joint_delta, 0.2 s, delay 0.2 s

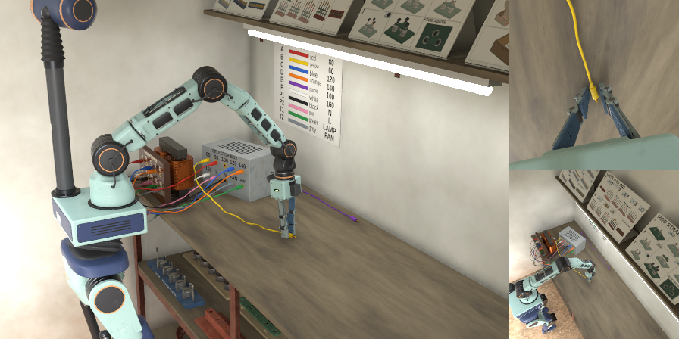R joints 12 52 10 87 -20 41 76, 595 -78 23, 2 -9 -100, 92 39 -1, 24. Torso joints 423. Base. Camera -510 -1988 966, 43 84 -31, 89 -46 -1

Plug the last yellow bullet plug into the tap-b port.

R500499500501500499500476
